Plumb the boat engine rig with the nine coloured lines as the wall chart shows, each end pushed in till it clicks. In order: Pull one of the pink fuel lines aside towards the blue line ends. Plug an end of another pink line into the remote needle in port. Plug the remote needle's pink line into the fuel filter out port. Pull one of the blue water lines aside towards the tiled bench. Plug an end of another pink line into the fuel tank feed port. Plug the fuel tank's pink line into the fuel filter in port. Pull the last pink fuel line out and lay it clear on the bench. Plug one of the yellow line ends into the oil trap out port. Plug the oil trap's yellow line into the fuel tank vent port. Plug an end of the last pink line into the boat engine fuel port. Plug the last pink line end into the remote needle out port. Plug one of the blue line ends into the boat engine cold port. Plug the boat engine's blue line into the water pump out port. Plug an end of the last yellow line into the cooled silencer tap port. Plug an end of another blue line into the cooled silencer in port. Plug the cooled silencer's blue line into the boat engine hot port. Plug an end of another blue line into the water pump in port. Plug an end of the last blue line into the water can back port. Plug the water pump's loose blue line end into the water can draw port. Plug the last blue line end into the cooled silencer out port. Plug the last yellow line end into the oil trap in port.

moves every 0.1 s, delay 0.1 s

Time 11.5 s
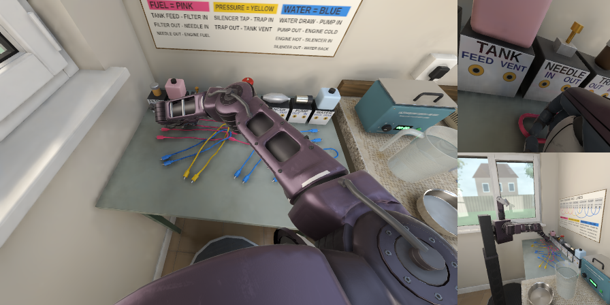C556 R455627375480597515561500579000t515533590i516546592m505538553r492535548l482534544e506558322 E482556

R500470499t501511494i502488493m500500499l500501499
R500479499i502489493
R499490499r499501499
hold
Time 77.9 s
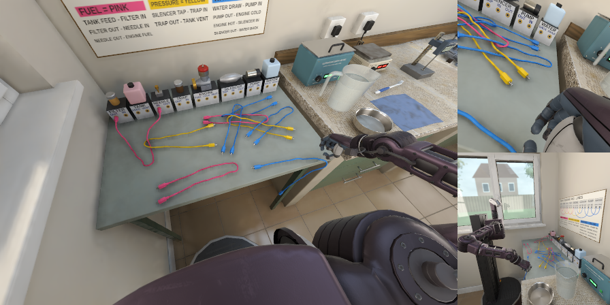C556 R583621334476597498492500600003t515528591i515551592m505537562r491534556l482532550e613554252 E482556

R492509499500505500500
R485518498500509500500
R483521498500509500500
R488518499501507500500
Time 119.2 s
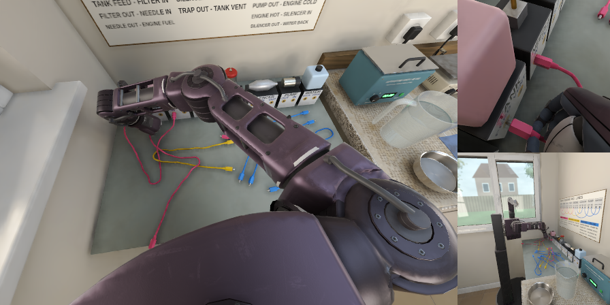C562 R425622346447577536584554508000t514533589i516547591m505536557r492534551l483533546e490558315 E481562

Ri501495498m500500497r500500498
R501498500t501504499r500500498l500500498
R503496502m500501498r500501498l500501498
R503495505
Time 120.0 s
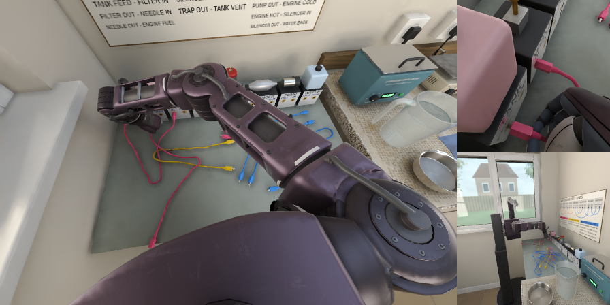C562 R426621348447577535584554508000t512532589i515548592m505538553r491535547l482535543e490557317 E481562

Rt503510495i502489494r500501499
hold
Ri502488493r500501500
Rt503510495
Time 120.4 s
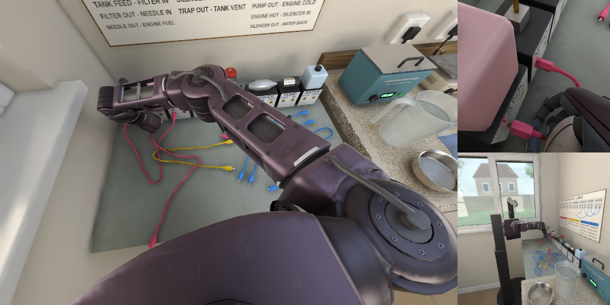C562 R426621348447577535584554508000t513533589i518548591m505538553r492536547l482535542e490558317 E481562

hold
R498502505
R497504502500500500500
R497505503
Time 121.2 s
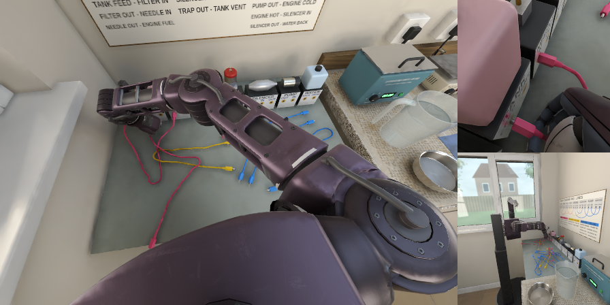C562 R424623348447577535584554507000t513534588i516547590m505538553r491536547l482535542e488559315 E481562

R501498506
R501496506
R502495506
R502495506
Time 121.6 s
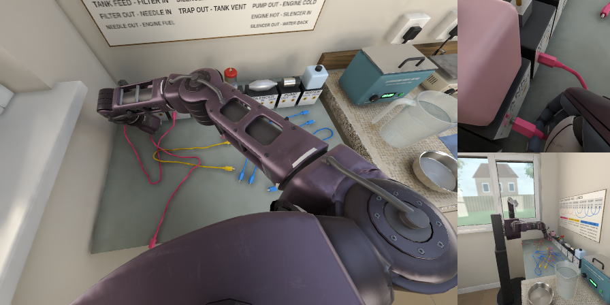C562 R425622348447577535584554507000t513535589i516547590m505538553r491536547l482535542e489559315 E481562

hold
R500499507
R499501507
R499501507
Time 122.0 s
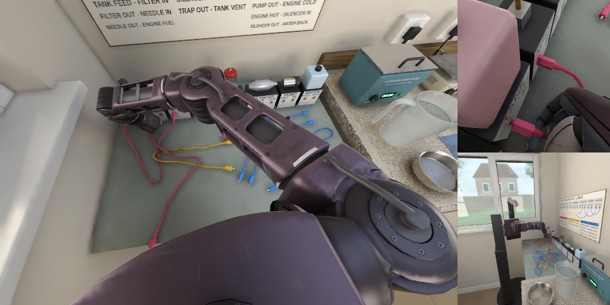C562 R425622348447577535584554507000t513535588i516548590m505538553r491536547l482535542e489558315 E481562

hold
hold
R499501505
R499502504500500500500
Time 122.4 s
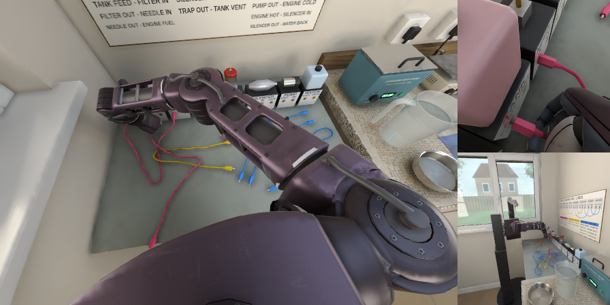C562 R425622348447577535584554507000t513535588i516547590m505538553r491536547l482535542e489558315 E481562

R498502506
R498502507
R498502507
R498501507
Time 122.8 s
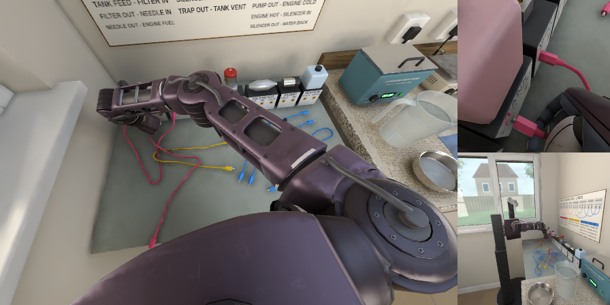C562 R424623348447577535584554507000t513536588i516546589m505538553r491536547l482535542e488559314 E481562

R499499507
R501497507
R503495506
R505494506t503507496i502490495
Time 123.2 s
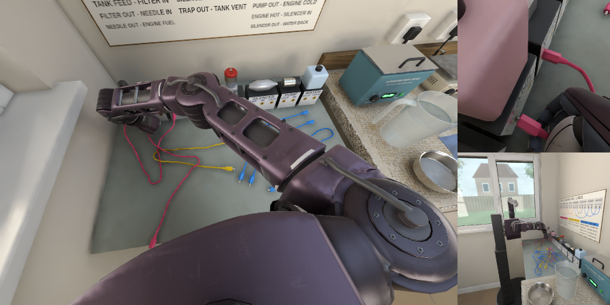C562 R424623348447577535584554507000t513537588i516545590m505538552r491536547l482535542e488559314 E481562

R505494506
R504494507
R502497507t504509495i502489494
R501499508
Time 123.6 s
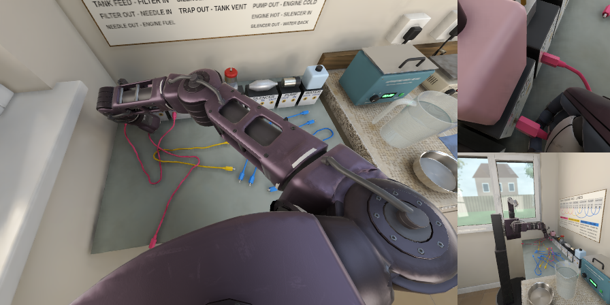C562 R424622349447577534584554507000t512536589i516544591m505538552r491536547l482535542e488559314 E481562

R501500507
hold
Rt504510494i502489493
Rt504511494
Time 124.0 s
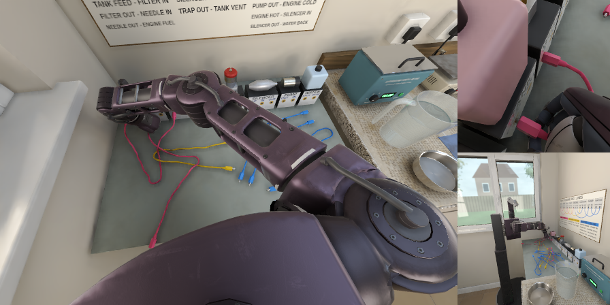C562 R424623349447577535584554507000t512536590i516543592m505538551r491536547l482535542e488559314 E481562

hold
Ri502489492
Rt505512493i503488492
hold
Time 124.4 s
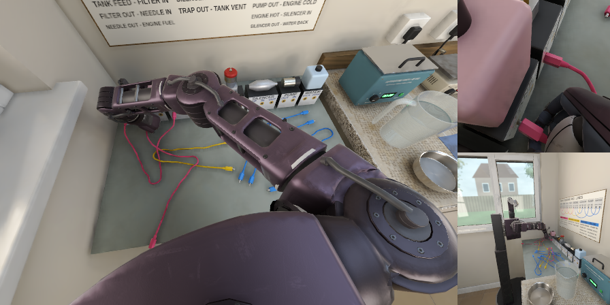C562 R424623349447577535584554507000t512536591i516543592m505538551r491536547l482535542e488559314 E481562

hold
R500498501t504510493i502490492m500500502l500500501
R499499498t504503497i501497496m500498504r500498502l501499503
R499499497t503494499i500506498m500498507r500499504l501498506
Rt502491500i499508499m500499510r500499505l500499504
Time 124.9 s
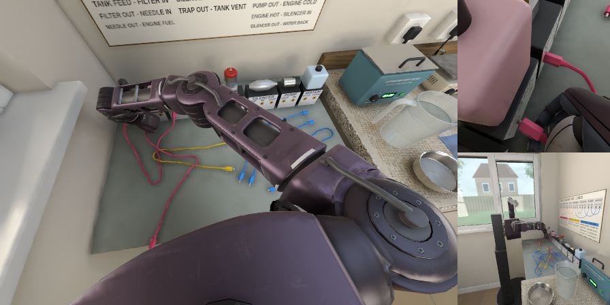C562 R424623348447577535584554507000t513535590i516544592m505537552r492535548l482534544e488559313 E481562

Rt502493500i499508500m500500509
Rt502496499i499505501m500500507l500500501
Ri499501501m500501505r500500502l500500501
R500500498t500500499m500500501l500500501
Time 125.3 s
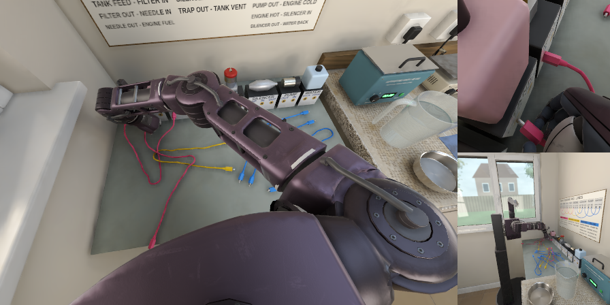C562 R424623348447577535584554507005t515527591i515552592m505536562r492534552l482533548e487559313 E481562

R501500495t499501500i500499500m500500499r500500502l500500501
R503500492
R502499493l501500501
R501499496r500499501
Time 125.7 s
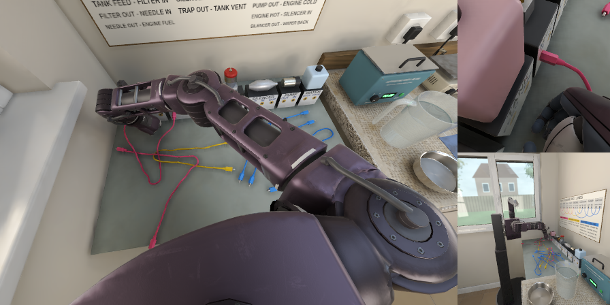C562 R424623347447577535584554507005t514527590i515552592m505537563r492534555l482533549e489559314 E481562

hold
hold
R503492495i500499500
R507485491500499500500t501503499i501496498m500500499r500500499
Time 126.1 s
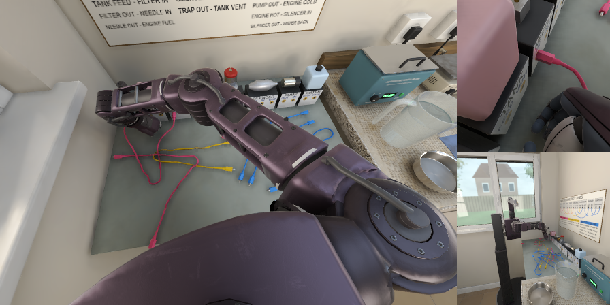C562 R425622346447577535584554507005t514527590i515552592m505537563r492533555l482533550e489558315 E481562

R516480485500494497500t500501500i500499500m499500500r500501500
R525479481500488494500e524471518
R535481476500481490500r500500501
R542484473500476486500i500501500
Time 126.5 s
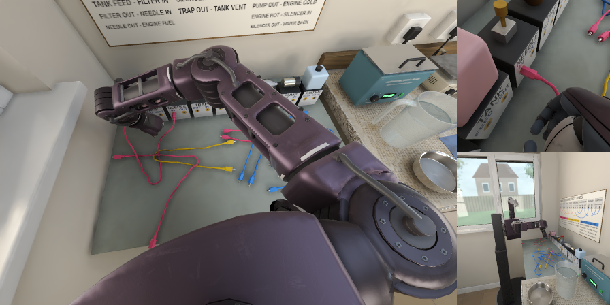C562 R434615339448581528585548520003t515528590i515550592m505537562r492534555l482533550e498548321 E481562

R545489471501472484500e521455508
R546492471502472484500e512446499
R546497470503472484500e505450493
R546500470504473484500e502461491
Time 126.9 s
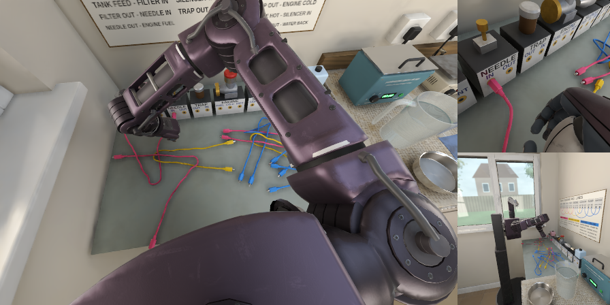C562 R449612329456589514581532549003t514528590i515551592m505537563r492534556l482533550e504535323 E481562

R543504472505474485500
R539507475506477487500e501493498
R533511477506480489500e501506503
R529513479506482491500e498511503
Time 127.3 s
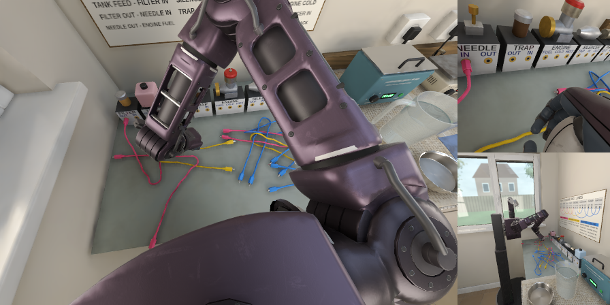C562 R468614317471595509562511578003t514528590i515551592m505537563r492534556l482533550e505525322 E481562

R528514480506483492500e490509498
R525512482506485493500e483503493
R516508488504490496500e486501493
R506503495
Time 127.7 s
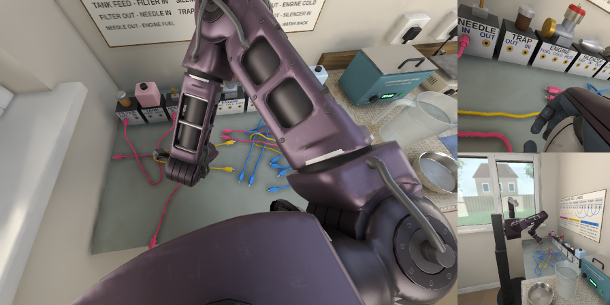C562 R477619311477597511546501589003t514528590i515551592m505537563r492534556l482533550e501527321 E481562

R501500499500500499500
hold
hold
hold
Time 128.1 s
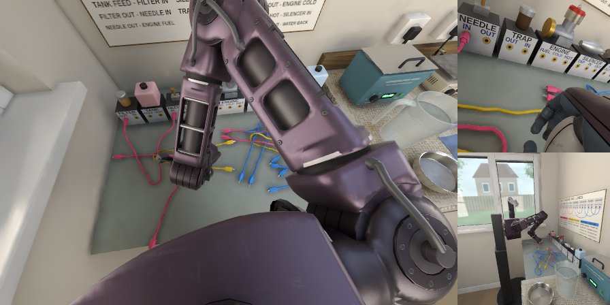C562 R478619310478597511545500589003t514528590i515551592m505537563r492534556l482533550e500527320 E481562

hold
R494505503500511500500t500501500i500499500m501500500
R489510506500523500500e489512497
R486514507500530500500e484515495
R486513507500530500500e486515495
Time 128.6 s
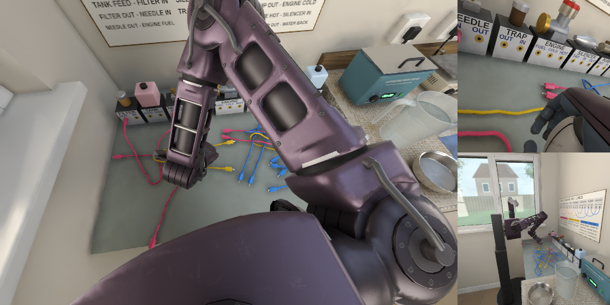C562 R476622312481597515562500579002t514529590i515550592m505537563r492534556l482533550e496531319 E481562

R489514505500525500500e488516496
R492515504500518500500
R496514502500509500500
R498513501
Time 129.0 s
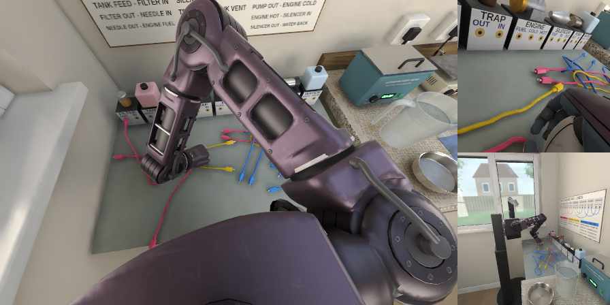C562 R472628315487597520583500556002t514529590i515550592m506537563r492534556l482533550e493538318 E481562

R500507500
hold
hold
R500502499t500503501i500496501
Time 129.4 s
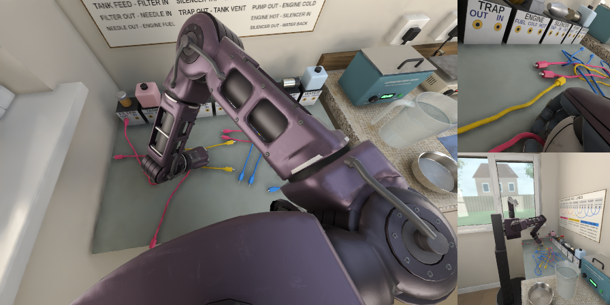C562 R472630315487597520583500555002t515529590i515550591m506537563r492534556l482533550e492539318 E481562

R500503499
Rt500503500i500495500
R500503500500500500500t500503500i501495500
hold
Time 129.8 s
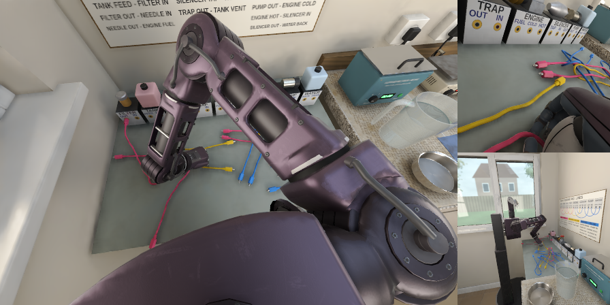C562 R472630315487597520584500555000t515531590i516545592m506537562r492534556l482533550e492539318 E481562

Rt499501501i500496500
Rt500507496i501493495m500500499r500500499
Rt501516490i503485489m500500497r500500497l500500498
Rt503522485i505480484
Rm500500497r500500497
Rt502520487i504481486m500500497l501500498
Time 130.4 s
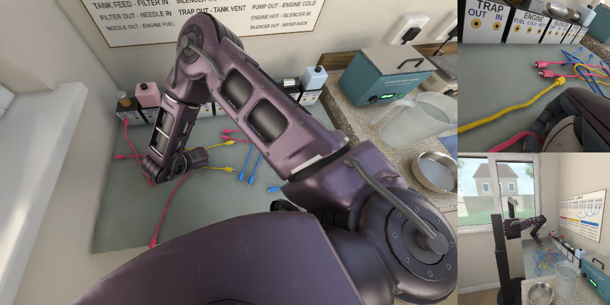C562 R472631315487597520584500555000t516533589i516545590m506537559r492534553l482533548e492539318 E481562

Rr500500498
Rm500500497r500500498l500500498
Rr500500498l500500498
Rm500500497r500500498
Rr500500498l500501498
R499500500m500501498r500501498
R499496500
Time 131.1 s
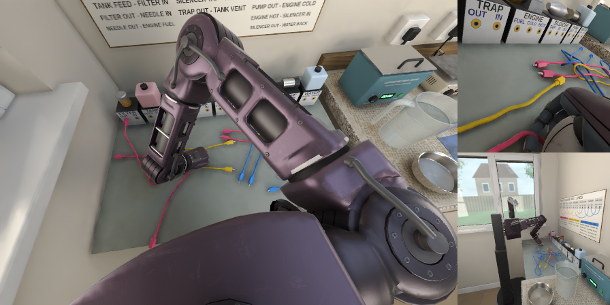C562 R472631315487597520584500555000t516533589i516545590m506537554r492533549l482534544e492539318 E481562

R499489500l500501499
R499482499t502518488i504482487m500500499r499501499
R500476499t501514492i503486491l500501499e503476497
R500471499t500509496i502490495m500501499r500501499e503471495
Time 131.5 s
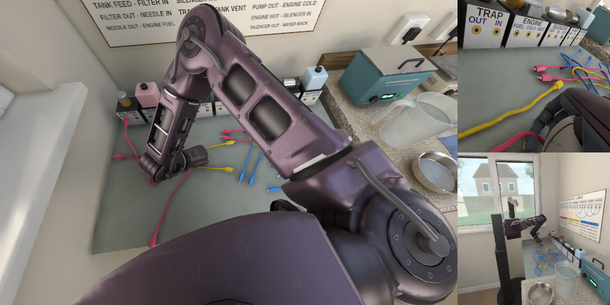C562 R472627315487597520583500555000t516533589i516545590m506538553r492535548l482535543e493536318 E481562

R500475499r500501499
R500486499
Rr500501500
Rm500499501
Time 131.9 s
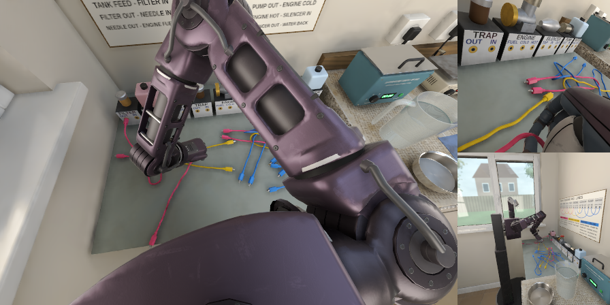C562 R472618315487597520583500555000t516532590i516545591m506539552r492536547l482536542e495527317 E481562

hold
R499497498499500501500
R495481490493502505500
R491463482487503510500e529479509
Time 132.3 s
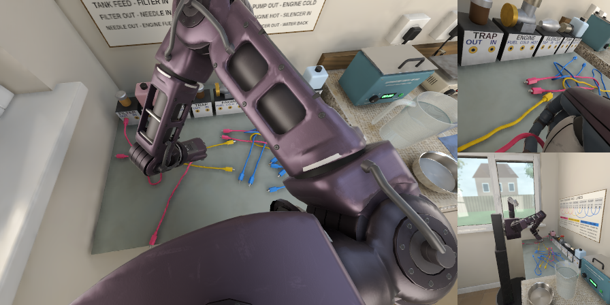C562 R472617314486597519584502555000t516532590i516545591m506538553r492536547l482536542e495527317 E481562

R489453477484503514500t500511494i502489493e535466505
R489452476483502515500t501513492i503487491e531457495
R488453476484502514500t501515491i503485490e527452487
R487454478486501513500t501517489i503483488e529463490
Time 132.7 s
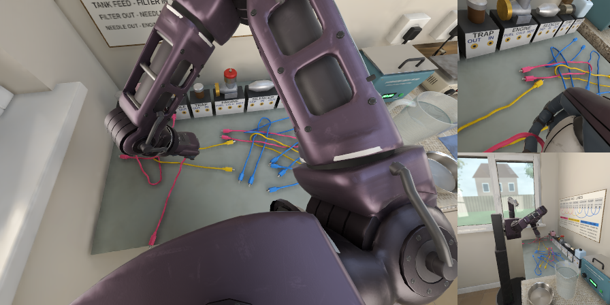C562 R466596304466594496582531547000t516532590i516545591m506538553r492536547l482536542e509509316 E481562

R488455481488501513500t502519487i504482486e531475495
R490456483490500513500t502521486i504480485
R491457485492500512500
R490457486493500511500
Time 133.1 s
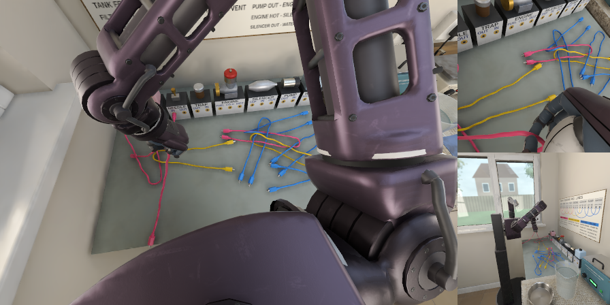C562 R461578296450585484575552541000t516532590i516545591m506538553r492536547l482536542e521501314 E481562

R490458487493500511500
R490459487493500511500
R491459488494500511500
R490458488494500511500e517491494
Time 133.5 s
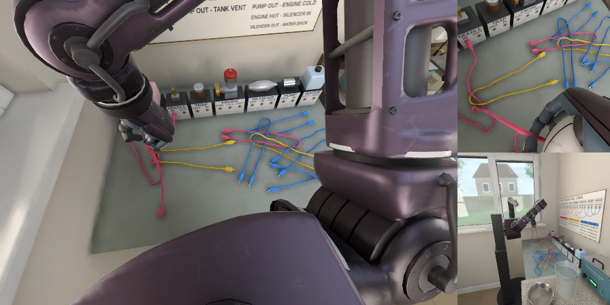C562 R458561291438575477567566535000t516532590i516545591m506538553r492536547l482536542e529498314 E481562

R490458487494499511500
R491462487495499511500
R494475492496500507500
R497490497
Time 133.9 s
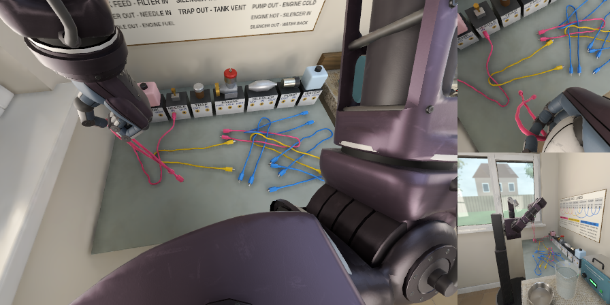C562 R454546287429564472557576531000t516532590i516545591m506538553r492536547l482536542e534495312 E481562

hold
hold
hold
hold
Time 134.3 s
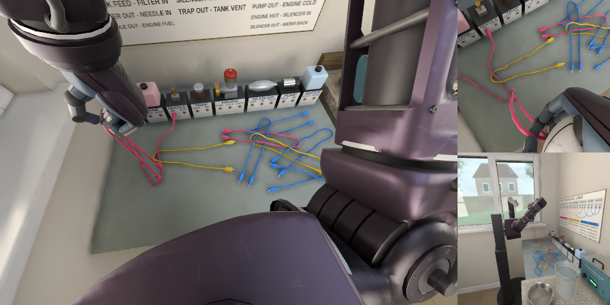C562 R454546287429564471557577530000t516532590i516545591m506538553r492536547l482536542e534495312 E481562

R499500499
R498501498
hold
hold
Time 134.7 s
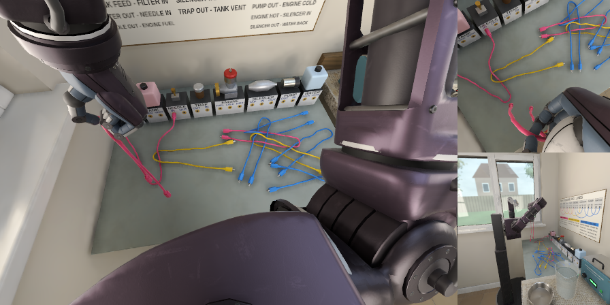C562 R454546287429564471557577530000t516532590i516545591m506538553r492536547l482536542e534495312 E481562

hold
R498513487502510497500
R500526476503521494500
R509534477505526487500
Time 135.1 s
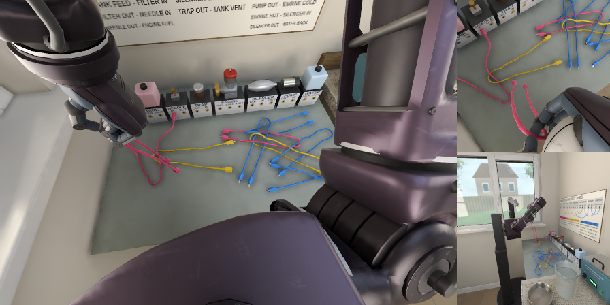C562 R453551283428567482563574524000t516532590i516545591m506538553r492536547l482536542e529491308 E481562

R520534488505526482500
R528534497503526478500e475489480
R530534500501526477500
R530534500499525476500t502519487i504482486
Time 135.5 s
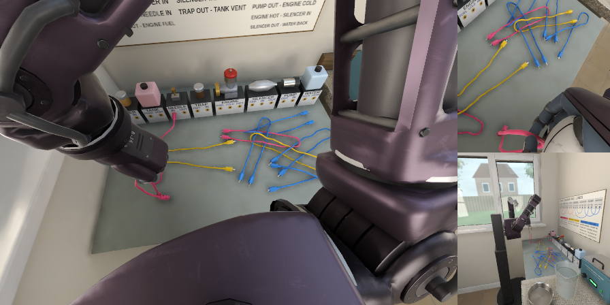C562 R464565281448585508585553500000t516532590i516545591m506538553r492536547l482536542e519487300 E481562

R530534500498525476500t501515491i503485490m500500499
R529534501495525477500t500510495i502489494m500501499r500501499
R529534502494524478500i502490494r500500499e482528523
R530534503492522480500e488533528
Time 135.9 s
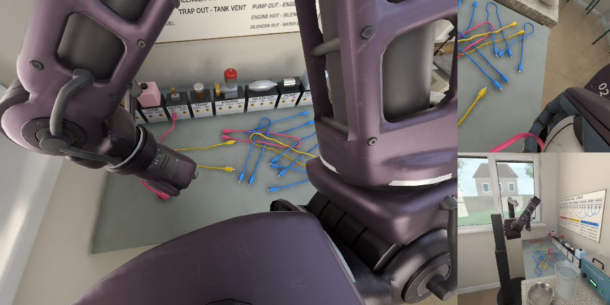C562 R477579282481597516592523467000t516532590i516545591m506538552r492537546l482536542e510493304 E481562

R530534503492519482500e493532527
R529532502493515487500
R527530501495510491500m500499501r500500501
R526527500496505494500t500511494i502489493
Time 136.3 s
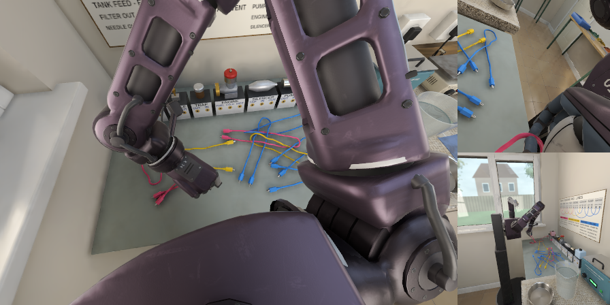C562 R488591282502600509585503448000t516532590i516545592m506538552r492536546l482536542e508503311 E481562

R525525500497503495500t501514492i503487491e505522516
R524523500497501496500t501516490i503485489e511528521
R523523501t500511494i502488493r499500499e515532523
R522523501498500498500t500510495i502490494e515532520
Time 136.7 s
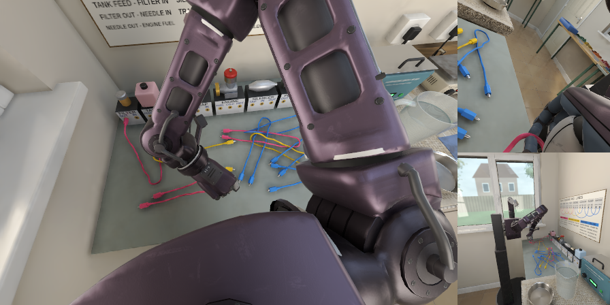C562 R500603283509600503583494445000t516532590i516545591m506538553r492536547l482536542e512515321 E481562

R522523500499500498500e515531517
R522523500499500498500e517531516
R523522500498500498500e518531514
R523523500498500498500e516528511
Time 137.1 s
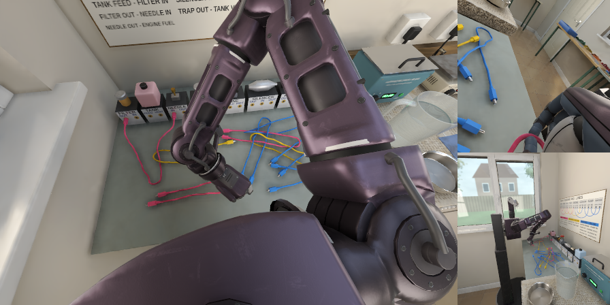C562 R509612283512599501583491445000t516532590i516545592m506538553r491536546l482536542e519528327 E481562

R522523500498500498500e512525507
R522523500499500497500
R521521500499500497500
R514513499
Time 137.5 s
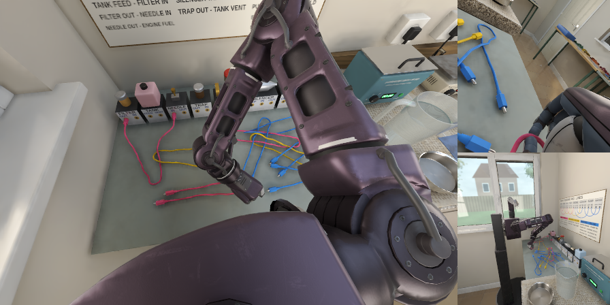C562 R517620284515599499582487445000t516532590i516545592m506538553r491536546l482536542e522535329 E481562

R505505499
R500500499500500500500
hold
hold
hold
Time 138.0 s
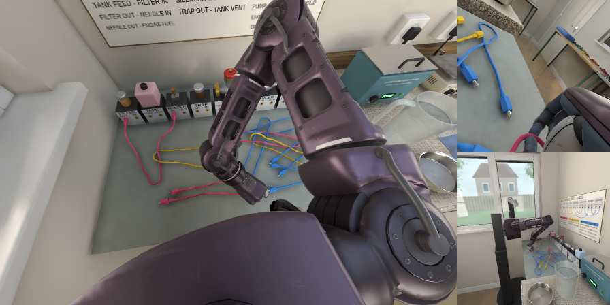C562 R520622284515599498582486445000t516532590i516545592m506538553r491536546l482536542e524538330 E481562

hold
R499499500
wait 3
Rt500509495i502491496r500500501
Rt500503504i500501507m499498510r500500503l500499501
Rt500486513i499522515m498504531r500495523l502494509
